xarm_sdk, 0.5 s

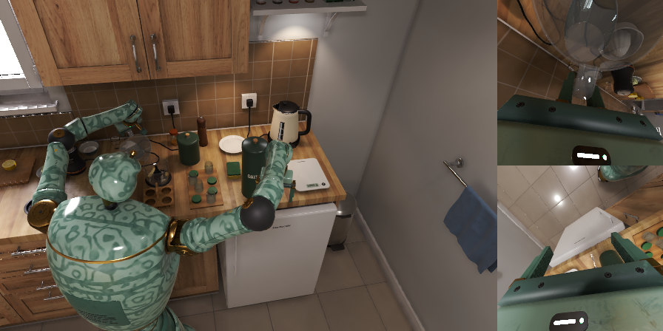R 320 -497 256, 0 0 -100, 0 100 0, 110. L 647 232 210, 33 44 -83, -82 57 -2, 22. Base. Camera -591 -523 1215, 74 10 -67, 16 -99 2
right.set_servo_cartesian([320.3, -497.5, 256.3, -180.0, 0.0, 180.0])
right.set_gripper_position(850)
left.set_servo_cartesian([647.2, 231.9, 210.4, -178.6, 33.4, -124.0])
left.set_gripper_position(169)
base.move(0.0, 0.0, 0.0)

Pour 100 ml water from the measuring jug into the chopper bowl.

right.set_servo_cartesian([320.1, -497.3, 256.5, -180.0, 0.0, 180.0])
left.set_servo_cartesian([645.2, 229.7, 208.7, -178.6, 34.9, -124.0])
left.set_gripper_position(0)
base.move(-0.1, -0.3, 0.0)
